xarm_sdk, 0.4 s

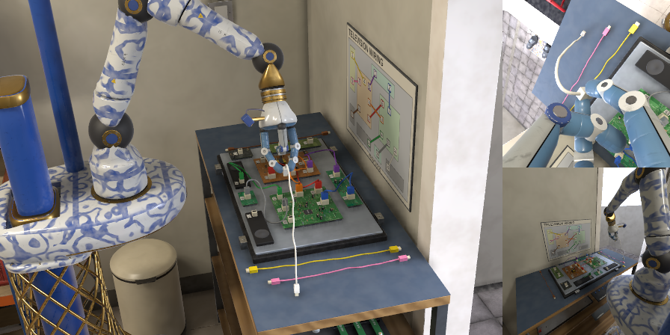R 444 -247 258, -1 -47 -88, 2 88 -47, 18, tips 0 28 102, 11 1 148, -12 2 149. Base. Camera 105 -1632 1053, 16 86 -49, 97 -22 -6
arm.set_servo_cartesian([443.6, -247.0, 257.8, -151.6, 0.1, 178.9])
arm.set_gripper_position(110)
arm.move_thumb(0.0, 28.4, 101.7)
arm.move_index(11.0, 1.2, 148.2)
arm.move_middle(-11.9, 1.8, 148.7)
base.move(0.0, 0.0, 0.0)

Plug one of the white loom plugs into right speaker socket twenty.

arm.set_servo_cartesian([433.0, -150.4, 194.6, -139.1, -0.1, 178.7])
arm.set_gripper_position(21)
arm.move_thumb(0.0, 28.5, 102.3)
arm.move_index(-2.1, -0.6, 142.6)
arm.move_middle(1.3, -1.3, 142.7)
base.move(0.0, -0.1, 0.0)
